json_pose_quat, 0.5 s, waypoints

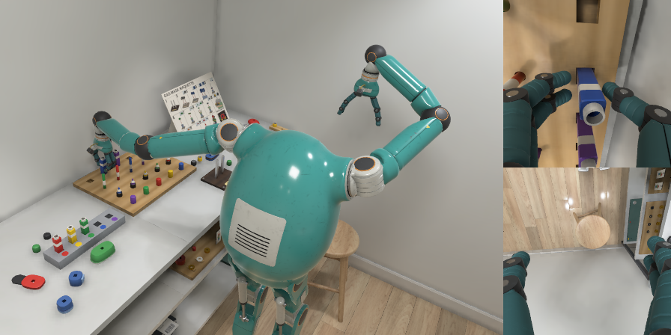R 361 -89 1233, 0 0 -100, 0 100 0, 126, tips 0 -75 146, 12 74 147, -12 74 147. L -76 842 839, 0 11 -99, -2 99 11, 34, tips 0 26 146, 12 -25 147, -12 -25 147. Base. Camera -1104 -435 1896, 74 39 -55, 52 -85 9
{"right": {"position": [0.361, -0.089, 1.233], "rotation": [0.000, 0.001, 1.000, 0.001], "gripper": 0.126, "thumb": [0.000, -0.075, 0.146], "index": [0.012, 0.074, 0.147], "middle": [-0.012, 0.074, 0.147]}, "left": {"position": [-0.076, 0.842, 0.839], "rotation": [0.003, -0.012, 0.998, 0.057], "gripper": 0.034, "thumb": [0.000, 0.026, 0.146], "index": [0.012, -0.025, 0.147], "middle": [-0.012, -0.025, 0.147]}, "base": [0.000, 0.000, 0.000]}

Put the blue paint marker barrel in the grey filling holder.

{"left": {"position": [-0.075, 0.842, 0.838], "rotation": [0.003, -0.020, 0.998, 0.057], "gripper": 0.017, "thumb": [0.000, 0.016, 0.146], "index": [0.012, -0.016, 0.147], "middle": [-0.012, -0.014, 0.147]}}
